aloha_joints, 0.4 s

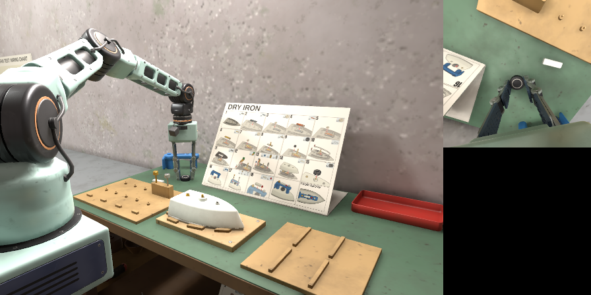R joints -44 69 -43 57 43 68 146, 622 285 864, 0 0 -100, -65 76 0, 35. Torso joints 369. Base. Camera -108 -480 1204, 75 62 -23, 63 -78 -2
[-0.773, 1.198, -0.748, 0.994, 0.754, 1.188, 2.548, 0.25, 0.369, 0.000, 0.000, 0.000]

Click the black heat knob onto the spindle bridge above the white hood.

[-0.822, 1.096, -0.794, 1.161, 0.763, 1.170, 2.459, 0.00, 0.369, 0.000, 0.000, 0.000]
